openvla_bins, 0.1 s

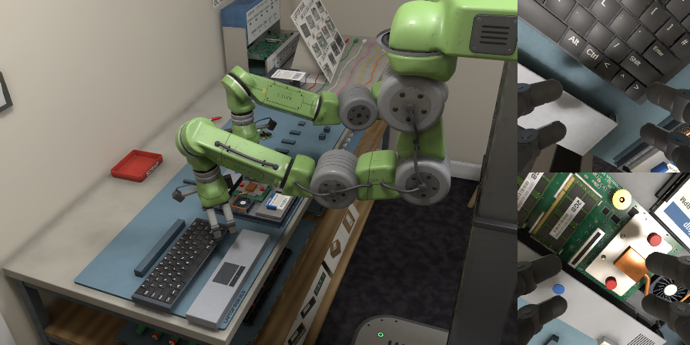R -30 -7 1466, 7 85 52, 31 47 -82, 60, tips 18 -38 139, 18 38 139, -18 38 138, -18 -38 139. L -86 127 1275, 18 80 57, -24 -53 81, 60, tips 18 38 138, 18 -38 139, -18 -38 139, -18 38 139. Base. Camera 1726, -6 -83 -55

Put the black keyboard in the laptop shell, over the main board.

123 134 120 127 114 122 122 128 128 128 128 128 128 128 128 128 128 128 128 118 138 115 127 115 119 121 128 128 128 128 128 128 128 128 128 128 128 128 128 128 128
